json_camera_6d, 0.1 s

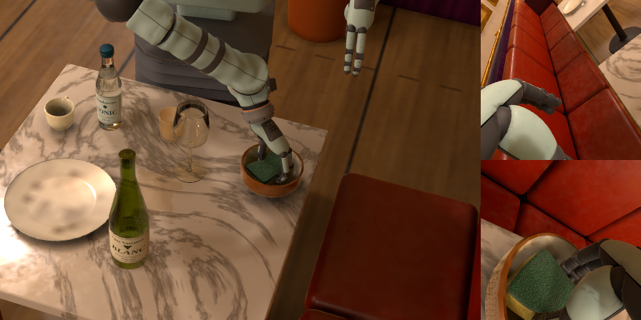R 63 16 1623, -14 71 69, 67 58 -46, 41, tips 13 12 105, 18 66 106, 4 67 106. L 190 -188 1389, -8 70 71, 7 -71 71, 81, tips 13 10 103, 18 -89 104, 3 -90 105. Camera 1869, 8 -70 -71
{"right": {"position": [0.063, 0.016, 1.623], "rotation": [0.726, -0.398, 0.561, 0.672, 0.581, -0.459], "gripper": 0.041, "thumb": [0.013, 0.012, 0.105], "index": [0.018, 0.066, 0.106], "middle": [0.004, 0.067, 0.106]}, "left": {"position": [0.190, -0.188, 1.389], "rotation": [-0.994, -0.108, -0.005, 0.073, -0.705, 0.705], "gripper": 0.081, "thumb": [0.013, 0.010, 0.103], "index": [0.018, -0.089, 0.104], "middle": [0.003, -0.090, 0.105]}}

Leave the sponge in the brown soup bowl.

{"right": {"position": [0.062, 0.017, 1.624], "rotation": [0.726, -0.398, 0.561, 0.673, 0.580, -0.459], "gripper": 0.026, "thumb": [0.012, 0.017, 0.104], "index": [0.018, 0.063, 0.105], "middle": [0.004, 0.064, 0.105]}, "left": {"position": [0.190, -0.188, 1.389], "rotation": [-0.994, -0.108, -0.005, 0.073, -0.705, 0.705], "gripper": 0.081, "thumb": [0.013, 0.010, 0.103], "index": [0.018, -0.089, 0.104], "middle": [0.003, -0.090, 0.105]}}
